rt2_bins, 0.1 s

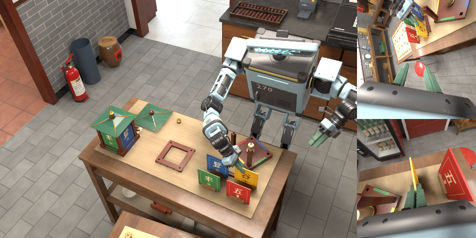R 611 38 134, 0 64 -77, 100 1 1, 3. L 482 315 350, 58 -41 -71, -57 41 -71, 40. Base. Camera 1603 400 1609, -56 -41 -72, -51 86 -9

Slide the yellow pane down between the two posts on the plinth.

0 128 128 136 128 128 128 255 128 128 128 128 128 128 163 128 128 128
